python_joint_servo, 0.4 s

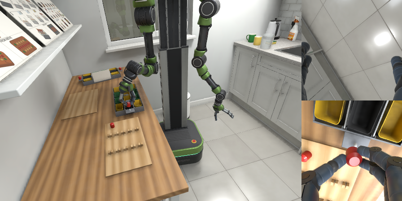R joints 23 -9 127 -26 -82 -146, 396 -410 966, 4 -6 -100, -48 87 -7, 15, tips 0 -15 144, 12 17 146, -12 17 147. L joints 54 -14 56 0 -52 1, 195 383 552, 29 41 -87, -50 -71 -50, 126, tips 0 75 145, 12 -74 147, -12 -74 147. Torso joints 691. Base. Camera 1327 -294 1539, -85 3 -53, 10 99 -10
right.servo_j([0.393, -0.164, 2.221, -0.454, -1.425, -2.547])
right.gripper.move(0.015)
right.move_thumb(0.000, -0.015, 0.144)
right.move_index(0.012, 0.017, 0.146)
right.move_middle(-0.012, 0.017, 0.147)
left.servo_j([0.949, -0.239, 0.970, 0.001, -0.904, 0.011])
left.gripper.move(0.126)
left.move_thumb(0.000, 0.075, 0.145)
left.move_index(0.012, -0.074, 0.147)
left.move_middle(-0.012, -0.074, 0.147)
torso.move(0.691)
base.move(0.000, 0.000, 0.000)

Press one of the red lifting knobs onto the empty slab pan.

right.servo_j([0.392, -0.183, 2.221, -0.458, -1.413, -2.541])
right.gripper.move(0.001)
right.move_thumb(0.000, 0.006, 0.134)
right.move_index(0.012, -0.005, 0.136)
right.move_middle(-0.012, -0.005, 0.137)
